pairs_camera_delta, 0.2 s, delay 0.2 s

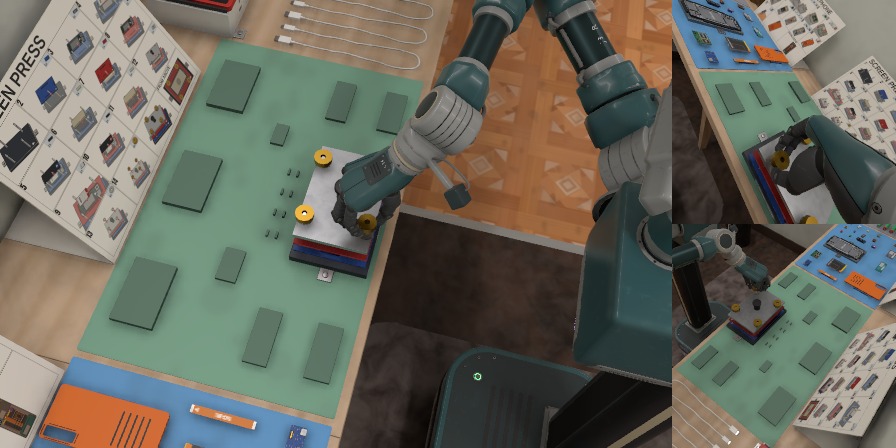R 46 -2 1093, -2 49 87, -96 24 -16, 22, tips 15 26 124, 24 62 126, 7 63 125, -10 43 56, -22 42 51. Base. Camera 1051, 2 -49 -87

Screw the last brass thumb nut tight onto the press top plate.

position x=+0 y=+4 z=+6 grip=-15 thumb thumb_x=+1 thumb_y=+8 thumb_z=-2 index index_x=+0 index_y=-4 index_z=-1 middle middle_x=+0 middle_y=-5 middle_z=-2 ring ring_x=+0 ring_y=+0 ring_z=+0 little little_x=+0 little_y=+0 little_z=+0 | base forward=+0 left=+0 turn_left=+0.0
